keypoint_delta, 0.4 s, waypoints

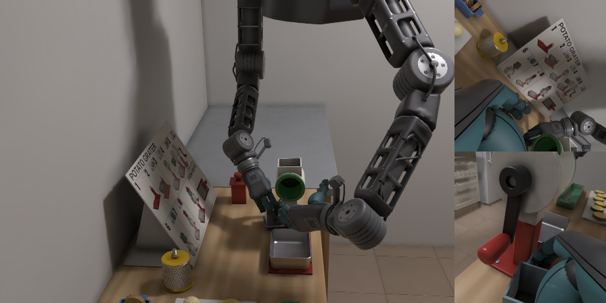R 110 699 1272, 42 91 3, 6 0 -100, 75, tips 15 2 125, 24 92 126, 6 92 125, -10 40 66. L 149 508 992, 12 0 99, 86 -50 -10, 94, tips 15 8 124, 21 -101 126, 4 -101 126, -13 -102 122. Base. Camera 749, -2 37 93, 100 5 0

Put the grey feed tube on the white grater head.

R501500499499501503498500494t500500500i500500500m500500500r500500500 L501501500503497500495501500t500501500i500500500m500500500r500500500 B500500500
